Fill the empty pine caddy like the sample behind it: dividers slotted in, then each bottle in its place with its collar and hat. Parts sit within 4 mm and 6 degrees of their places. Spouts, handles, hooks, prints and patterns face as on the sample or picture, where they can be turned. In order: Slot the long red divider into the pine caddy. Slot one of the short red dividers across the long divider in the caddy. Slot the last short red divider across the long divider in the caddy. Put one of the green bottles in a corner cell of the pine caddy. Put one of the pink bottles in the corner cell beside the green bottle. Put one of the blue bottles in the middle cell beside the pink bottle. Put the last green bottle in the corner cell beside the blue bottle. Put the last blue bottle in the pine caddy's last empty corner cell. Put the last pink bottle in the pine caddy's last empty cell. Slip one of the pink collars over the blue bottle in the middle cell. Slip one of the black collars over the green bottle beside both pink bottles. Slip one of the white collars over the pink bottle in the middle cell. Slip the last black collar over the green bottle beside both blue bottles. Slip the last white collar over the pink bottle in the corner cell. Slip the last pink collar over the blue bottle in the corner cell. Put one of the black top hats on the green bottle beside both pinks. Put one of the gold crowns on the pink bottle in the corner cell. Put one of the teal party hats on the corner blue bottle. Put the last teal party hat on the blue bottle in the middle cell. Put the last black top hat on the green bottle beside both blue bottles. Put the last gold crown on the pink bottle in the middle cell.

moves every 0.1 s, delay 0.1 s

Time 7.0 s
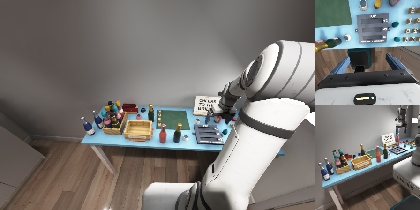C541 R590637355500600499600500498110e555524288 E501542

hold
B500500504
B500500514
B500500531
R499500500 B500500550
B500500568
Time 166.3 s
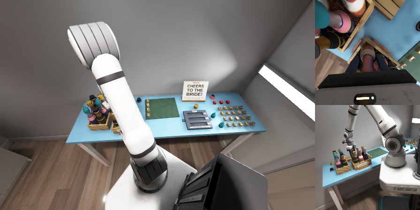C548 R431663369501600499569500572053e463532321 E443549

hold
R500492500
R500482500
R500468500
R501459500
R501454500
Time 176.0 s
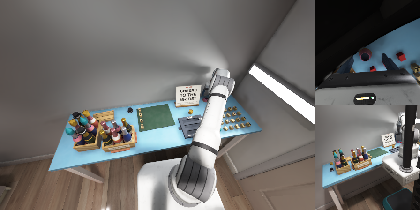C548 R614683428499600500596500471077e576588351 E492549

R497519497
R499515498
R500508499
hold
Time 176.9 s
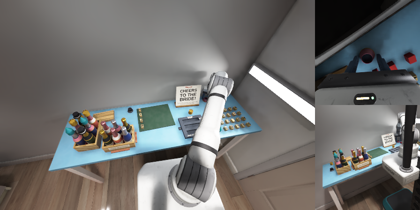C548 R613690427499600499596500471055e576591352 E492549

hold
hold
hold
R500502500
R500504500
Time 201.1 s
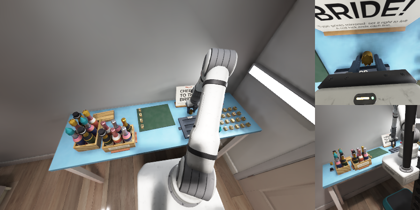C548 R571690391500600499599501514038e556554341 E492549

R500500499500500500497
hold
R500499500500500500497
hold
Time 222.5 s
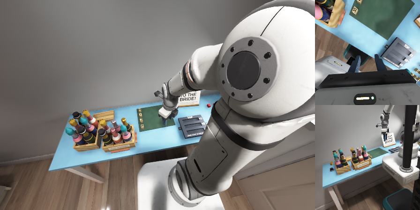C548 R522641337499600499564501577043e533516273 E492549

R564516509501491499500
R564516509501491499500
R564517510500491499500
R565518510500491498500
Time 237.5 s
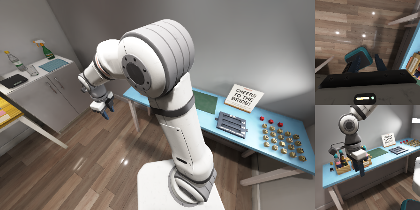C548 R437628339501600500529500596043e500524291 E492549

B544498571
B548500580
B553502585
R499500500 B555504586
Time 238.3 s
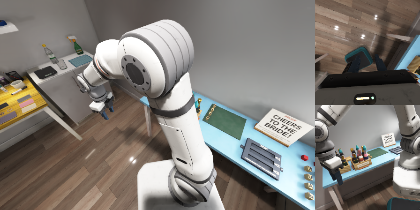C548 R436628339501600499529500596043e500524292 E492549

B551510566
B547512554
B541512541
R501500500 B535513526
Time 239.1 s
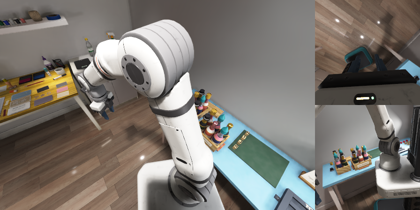C548 R437629339501600499529500596043e501524290 E492549

hold
hold
hold
hold
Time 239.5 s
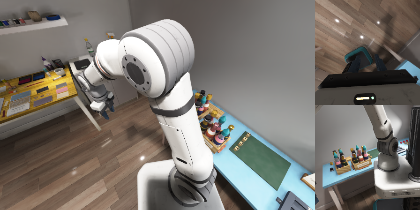C548 R437629339501600499529500596043e501524289 E492549

hold
hold
R501500501 B500500500
R507502505
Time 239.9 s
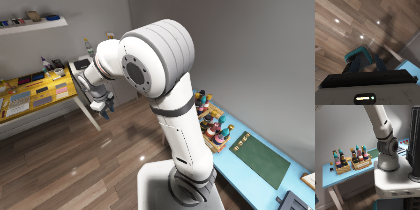C548 R437629339501600499529500596043e501524290 E492549

R515505512500499500497
R528508520
R538510527500499500500
R547513535500498500500
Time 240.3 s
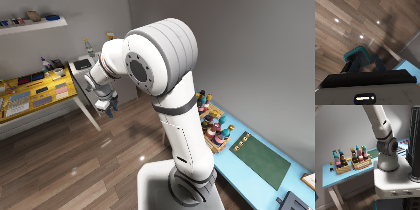C548 R445631345501600499528501596040e504524292 E492549

R551515538
R553515538501497500500
R553516539501497500500
R552516539500497499503
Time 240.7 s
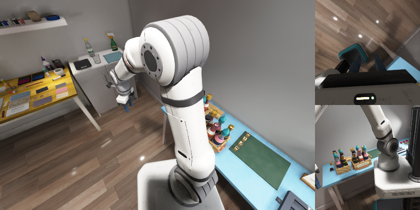C548 R465637359500600499525501597040e510525299 E492549

R552517539500497499500
R552517538500496499500
R553518538501496500500
R552518538501496500497
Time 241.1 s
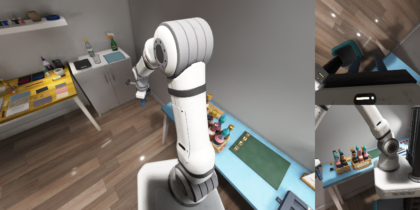C548 R486644374500600498520501598043e516528309 E492549

R552519538501497500500
R553520537500497499500
R554520536500497499500
R554520534501496499500
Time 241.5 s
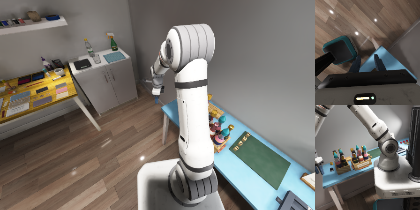C548 R507652389500600499515502599040e523534322 E492549

R555521532501496500500
R556522531501496500500
R556522530500497499500
R557522527500497499503
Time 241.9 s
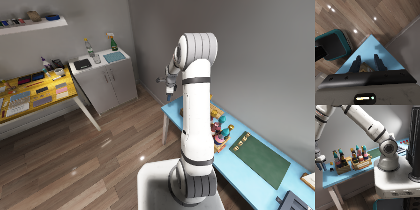C548 R529660402499600499510501599040e533542333 E492549

R557522525500497499500
R558523524501497500500
R557524522501498500497
R553525519501498500500
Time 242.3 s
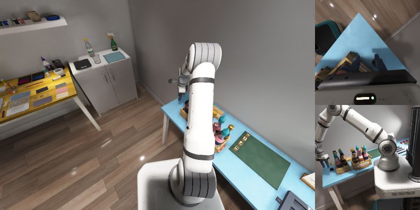C548 R552669412499600499506501600043e545553342 E492549

R545525516
R531522511500499499500
R517518506
R507510502
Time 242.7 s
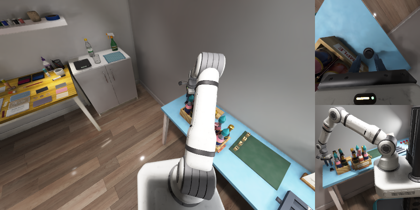C548 R568679417500600499504501600040e552563347 E492549

R502503501
hold
R499500500501500500503
hold
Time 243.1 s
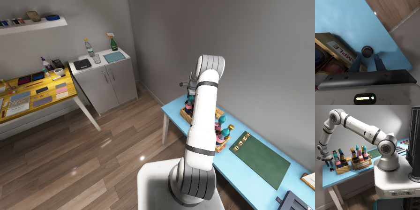C548 R569681418500600499504501600040e553563348 E492549

R500499500500500500497
R500499500
hold
hold
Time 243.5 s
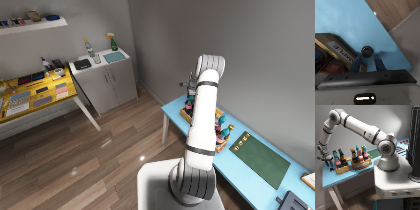C548 R569681418500600499504501600040e553563348 E492549

hold
R500505499
R500511499500500500503
R500517499
R500519500
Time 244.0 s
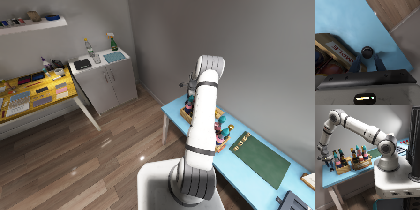C548 R569684418500600499504501600041e553565349 E492549

R500517500500500500497
R500513500
R500506500
hold
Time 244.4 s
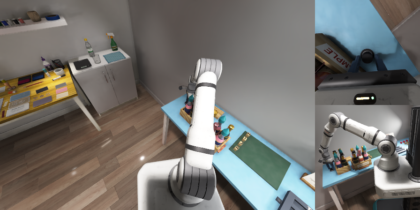C548 R569690418500600499504501600040e553569351 E492549

hold
hold
hold
R500500500500500500497
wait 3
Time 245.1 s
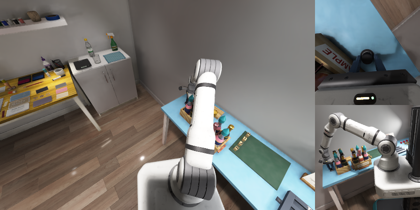C548 R569690418500600499504501600038e553569351 E492549

R500500500500500500497
hold
R500500499500500500497
R500499499
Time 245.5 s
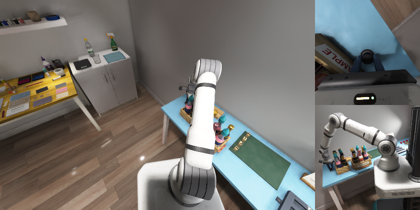C548 R569690418500600499504501600033e553569351 E492549

hold
hold
hold
R500500500501500500496
R500500500501500500509
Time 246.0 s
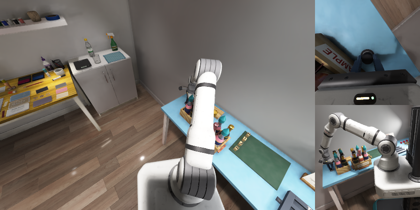C548 R569690418500600499504501600033e553568351 E492549

hold
hold
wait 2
R500490500500500500509
R500479500500500500509
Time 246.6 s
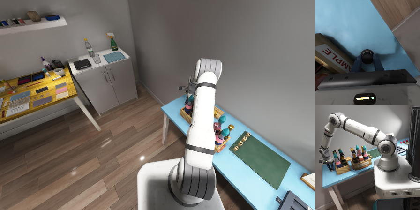C548 R569690418500600500504500600033e553568351 E492549

R501463499500500500509
R501451496499500500509
R503440493500500500509
R505435489500500500509
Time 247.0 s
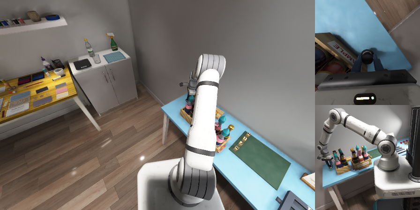C548 R569674417500600500504500600033e552557344 E492549

R506434486500500500509
R506434485499500500509
R506435484499500500509
R508437481499500500509
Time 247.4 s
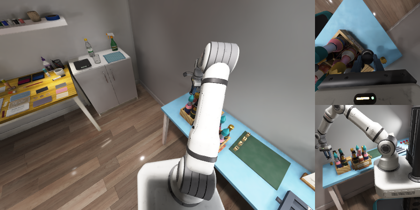C548 R572648412500600500504500600033e551543331 E492549

R513445472500500500509
R517454462500500500509
R521465452500500500509
R524474445499500500509
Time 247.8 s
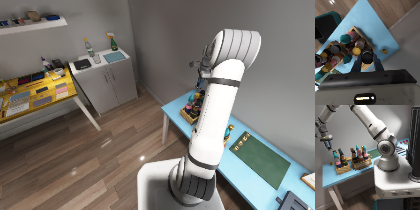C548 R577627400500600500504500600033e551531315 E492549

R527485441499500500509
R528492439499500500509
R528498438499500500509
R527500438500500500509
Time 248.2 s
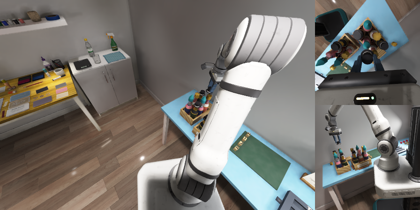C548 R588621376500600500504500600033e551523298 E492549

R527503438500500500509
R528504438499500500509
R528507438499500500509
R527511441499500499509
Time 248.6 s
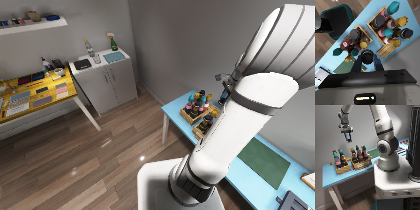C548 R598622351499600500504500600033e549519284 E492549

R523521448499500499509
R519528459499499499509
R513529475500499500509
R507523487500500500509
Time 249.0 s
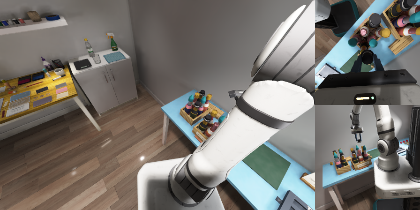C548 R607630332499600500504500600033e551518280 E492549

R502515495500500500509
R501509499500500499509
R500505500500500500509
R500503501500500500509
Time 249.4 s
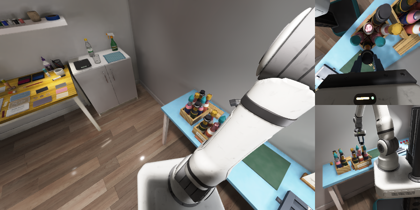C548 R608636330500600500504500600033e553519282 E492549

R500501501500500500509
R500500500500500500509
R500500500500500500509
R500500500500500500509
